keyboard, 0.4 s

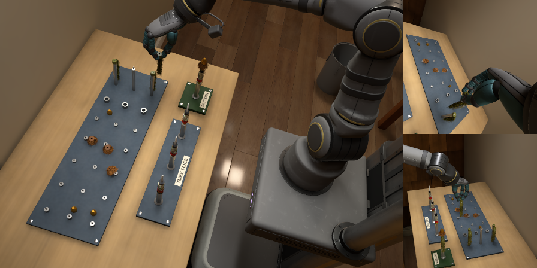R -5 573 574, -1 100 0, -98 -1 -19, 4, tips 13 30 105, 20 46 106, 6 47 105. Base. Camera 802, 14 84 53, 99 -16 0

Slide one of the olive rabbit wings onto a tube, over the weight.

> d54 f18 s56 x4 index 0 -1 -1
